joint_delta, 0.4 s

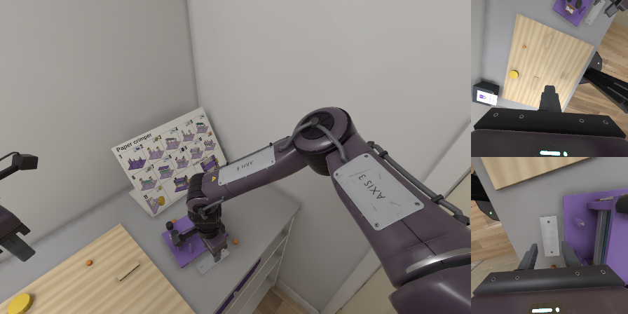R joints 93 12 -129 83 -53 7 54, 487 -67 63, 0 0 -100, 95 32 0, 48. L joints 140 51 -130 112 -80 28 98, 442 269 350, -1 0 -100, -71 -70 1, 0. Torso joints 873. Base. Camera 138 -25 734, 73 -25 -64, -32 -95 0

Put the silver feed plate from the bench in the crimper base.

R451486500453510483468503 L496502498503504495502501 T504 B500500500
